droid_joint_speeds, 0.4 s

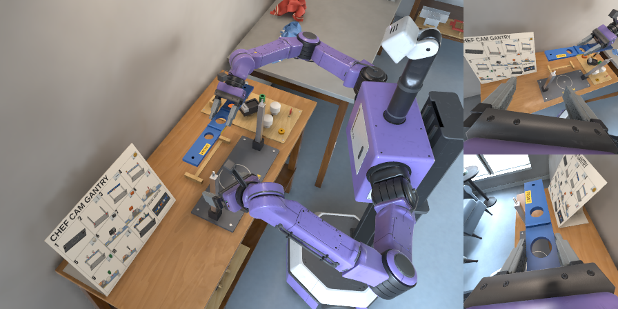R joints 93 43 101 92 93 65 -40, 598 -52 279, 29 71 -65, 93 -38 0, 55. L joints 142 73 64 94 106 81 -50, 550 315 407, 51 -57 -64, -75 -67 0, 94. Torso joints 688. Camera 488 899 1269, 5 -63 -78, -100 -9 1

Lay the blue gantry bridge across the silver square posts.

[-0.03, 0.13, 0.04, 0.48, -0.21, -0.11, 0.45, 0.52, 0.00, -0.01, 0.00, -0.01, 0.00, 0.00, 0.00, 0.00, -0.002]
